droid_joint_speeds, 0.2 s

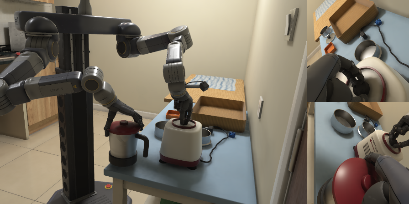R joints 44 65 -83 101 86 -70 -34, 423 -54 142, 0 0 -100, 9 100 0, 96, tips 15 -10 122, 21 120 114, 4 117 118, -12 116 116, -28 113 96. L joints 10 100 -117 62 100 -107 159, 523 177 169, 0 1 -100, 41 -91 -1, 23, tips 14 -27 124, 24 -65 125, 6 -65 125, -10 -43 56, -22 -42 51. Torso joints 545. Base. Camera 1133 -526 516, -72 63 -29, 65 76 5

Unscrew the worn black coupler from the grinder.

[0.00, 0.00, 0.00, 0.00, 0.00, 0.00, 0.00, 0.00, 0.000, 0.000, 0.000, 0.000, 0.000, 0.000, 0.000, 0.000, 0.000, 0.000, 0.000, 0.000, 0.000, 0.000, 0.000, 0.00, 0.00, 0.00, 0.00, 0.00, 0.00, 0.00, 0.92, 0.000, 0.000, 0.000, 0.000, 0.000, 0.000, 0.000, 0.000, 0.000, 0.000, 0.000, 0.000, 0.000, 0.000, 0.000, 0.000, 0.000, 0.000, 0.00]
